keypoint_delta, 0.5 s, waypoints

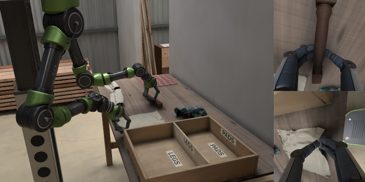R -88 649 1167, 37 92 9, -90 38 -22, 0, tips 0 -5 145, 12 5 146, -12 5 147. L 76 652 1586, 8 100 3, 91 -9 40, 24, tips 0 21 145, 12 -20 147, -12 -20 146. Base. Camera 685, -2 35 94, 100 4 0

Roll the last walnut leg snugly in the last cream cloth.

R499499500t500514493i500489495m500488494 L485481449487501494514498506t500485495i500511496m500513496 B500500500
